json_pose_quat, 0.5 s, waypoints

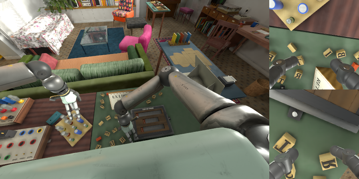R 285 24 77, -5 0 -100, -89 -46 4, 47, tips 0 -33 145, 23 101 131, 0 32 147, -23 101 131. L 461 331 245, 0 -1 -100, 100 7 0, 48, tips 0 34 145, 23 -103 129, 0 -32 147, -23 -103 129. Base. Head -9 54. Camera 128 -9 810, 57 -9 -81, -15 -99 0
{"right": {"position": [0.285, 0.024, 0.077], "rotation": [0.012, 0.853, -0.521, -0.023], "gripper": 0.047, "thumb": [0.000, -0.033, 0.145], "index": [0.023, 0.101, 0.131], "middle": [0.000, 0.032, 0.147], "ring": [-0.023, 0.101, 0.131]}, "left": {"position": [0.461, 0.331, 0.245], "rotation": [0.004, 0.683, 0.730, -0.004], "gripper": 0.048, "thumb": [0.000, 0.034, 0.145], "index": [0.023, -0.103, 0.129], "middle": [0.000, -0.032, 0.147], "ring": [-0.023, -0.103, 0.129]}, "base": [0.000, 0.000, 0.000], "head": [-0.151, 0.948]}

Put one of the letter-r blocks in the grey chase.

{"right": {"position": [0.225, 0.070, 0.067], "rotation": [0.011, 0.895, -0.446, -0.006], "index": [0.023, 0.103, 0.128], "ring": [-0.023, 0.103, 0.128]}, "left": {"position": [0.460, 0.331, 0.245]}}
